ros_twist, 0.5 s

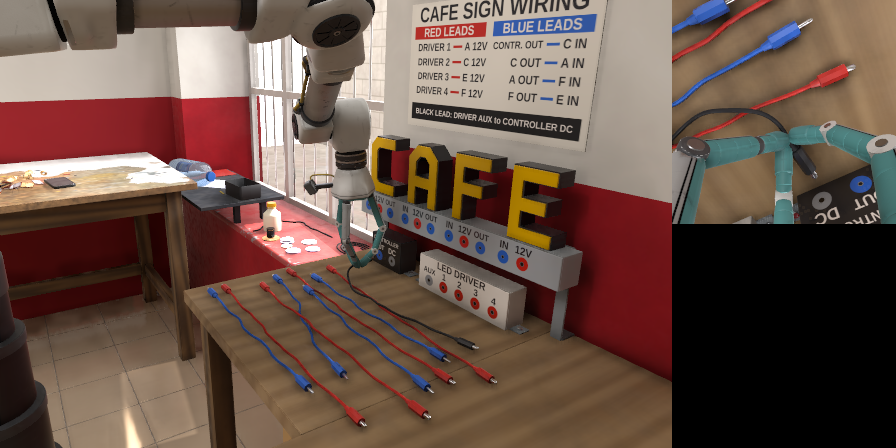R 651 -22 38, 10 0 -100, 86 51 8, 0, tips 0 -1 199, 9 6 199, -6 3 198. Base. Camera 53 -809 433, 54 78 -30, 82 -57 0

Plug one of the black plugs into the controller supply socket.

twist: {linear: {x: 0.011, y: -0.003, z: -0.012}, angular: {x: 0.01, y: 0.00, z: -0.14}}
gripper: {position: 0.006}
thumb: {thumb_x: 0.000, thumb_y: 0.000, thumb_z: 0.000}
index: {index_x: 0.000, index_y: 0.000, index_z: 0.000}
middle: {middle_x: 0.000, middle_y: 0.000, middle_z: 0.000}
cmd_vel: {linear: {x: 0.000, y: 0.000}, angular: {z: 0.000}}
